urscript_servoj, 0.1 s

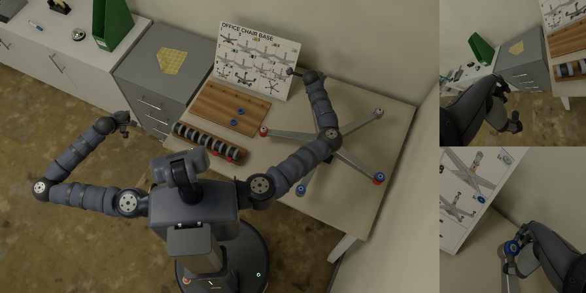R joints 85 60 -89 66 -116 56 -135, 661 -526 878, 0 0 -100, 86 -50 0, 19, tips 18 23 107, 17 69 108, 6 45 63, -10 43 56, -22 42 50. L joints 110 80 -96 129 74 -73 49, 460 309 992, 0 0 -100, -100 4 0, 28, tips 16 -17 107, 16 -77 107, 6 -43 74, -10 -40 66, -21 -39 60. Torso joints 615. Base. Camera -367 -190 2300, 47 7 -88, -5 -99 -11
servoj([1.4756, 1.0406, -1.5580, 1.1467, -2.0287, 0.9857, -2.3552]) # right
rq_move(206) # right
set_thumb([0.018, 0.023, 0.107]) # right
set_index([0.017, 0.069, 0.108]) # right
set_middle([0.006, 0.045, 0.063]) # right
set_ring([-0.010, 0.043, 0.056]) # right
set_little([-0.022, 0.042, 0.050]) # right
servoj([1.9125, 1.4006, -1.6747, 2.2453, 1.2911, -1.2753, 0.8501]) # left
rq_move(181) # left
set_thumb([0.016, -0.017, 0.107]) # left
set_index([0.016, -0.077, 0.107]) # left
set_middle([0.006, -0.043, 0.074]) # left
set_ring([-0.010, -0.040, 0.066]) # left
set_little([-0.021, -0.039, 0.060]) # left
set_torso([0.615])
set_base([0.000, 0.000, 0.0000])

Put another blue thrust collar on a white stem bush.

servoj([1.4751, 1.0401, -1.5581, 1.1458, -2.0282, 0.9852, -2.3557]) # right
rq_move(192) # right
set_thumb([0.018, 0.019, 0.107]) # right
set_index([0.017, 0.072, 0.108]) # right
set_middle([0.006, 0.044, 0.063]) # right
set_thumb([0.015, -0.016, 0.107]) # left
set_index([0.016, -0.077, 0.108]) # left
set_base([0.000, 0.000, 0.0003])
